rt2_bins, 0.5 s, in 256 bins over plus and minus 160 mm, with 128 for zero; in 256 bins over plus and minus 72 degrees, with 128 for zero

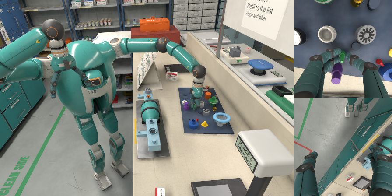R 384 -214 325, 0 0 -100, 0 100 0, 126, tips 0 -75 146, 12 74 147, -12 74 147. L 587 396 29, 0 0 -100, 81 -59 0, 8, tips 0 14 146, 12 -12 147, -12 -11 147. Base. Camera 1110 -392 694, -66 52 -54, 65 76 -5

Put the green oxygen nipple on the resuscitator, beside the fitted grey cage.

0 128 128 128 128 128 128 0 128 128 128 128 128 128 128 128 128 128 128 128 128 128 128 255 128 124 126 128 131 126 128 131 126 128 128 128
